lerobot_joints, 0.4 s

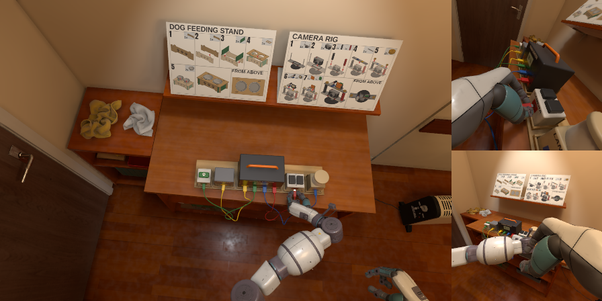R joints 123 63 -66 103 106 -59 23, 758 -208 1094, -8 50 -86, 90 41 15, 11, tips 21 36 153, 23 80 155, 9 55 93. L joints 105 -3 -61 40 -2 -100 162, 1052 78 808, 74 24 -63, 36 -93 8, 0, tips 23 -44 153, 24 -73 154, 9 -55 79. Torso joints 291. Base. Camera 618 284 2181, 36 13 -93, 35 -94 1
{"right_j1.pos": 122.8, "right_j2.pos": 63.0, "right_j3.pos": -66.5, "right_j4.pos": 103.0, "right_j5.pos": 105.9, "right_j6.pos": -58.6, "right_j7.pos": 23.0, "right_grip.pos": 9, "right_thumb_x.pos": 20.9, "right_thumb_y.pos": 35.9, "right_thumb_z.pos": 153.3, "right_index_x.pos": 23.4, "right_index_y.pos": 80.3, "right_index_z.pos": 154.9, "right_middle_x.pos": 8.8, "right_middle_y.pos": 54.5, "right_middle_z.pos": 93.2, "left_j1.pos": 105.0, "left_j2.pos": -2.9, "left_j3.pos": -61.4, "left_j4.pos": 40.4, "left_j5.pos": -2.3, "left_j6.pos": -100.1, "left_j7.pos": 162.3, "left_grip.pos": 0, "left_thumb_x.pos": 22.7, "left_thumb_y.pos": -43.9, "left_thumb_z.pos": 152.7, "left_index_x.pos": 24.0, "left_index_y.pos": -73.1, "left_index_z.pos": 154.2, "left_middle_x.pos": 9.0, "left_middle_y.pos": -55.3, "left_middle_z.pos": 78.7, "t1.pos": 290.5, "forward.pos": 0.0, "left.pos": 0.0, "turn_left.pos": 0.0}

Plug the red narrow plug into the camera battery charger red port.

{"right_j1.pos": 122.7, "right_j2.pos": 63.0, "right_j3.pos": -66.5, "right_j4.pos": 103.0, "right_j5.pos": 105.9, "right_j6.pos": -58.6, "right_j7.pos": 22.9, "right_grip.pos": 10, "right_thumb_x.pos": 20.9, "right_thumb_y.pos": 35.9, "right_thumb_z.pos": 152.8, "right_index_x.pos": 23.5, "right_index_y.pos": 80.4, "right_index_z.pos": 154.9, "right_middle_x.pos": 8.8, "right_middle_y.pos": 54.7, "right_middle_z.pos": 92.8, "left_j1.pos": 102.5, "left_j2.pos": -1.4, "left_j3.pos": -68.9, "left_j4.pos": 43.2, "left_j5.pos": -6.7, "left_j6.pos": -99.0, "left_j7.pos": 169.4, "left_grip.pos": 0, "left_thumb_x.pos": 24.5, "left_thumb_y.pos": -54.2, "left_thumb_z.pos": 149.6, "left_index_x.pos": 25.8, "left_index_y.pos": -63.4, "left_index_z.pos": 150.8, "left_middle_x.pos": 9.0, "left_middle_y.pos": -55.4, "left_middle_z.pos": 78.8, "t1.pos": 291.1, "forward.pos": -0.1, "left.pos": 0.0, "turn_left.pos": 0.0}
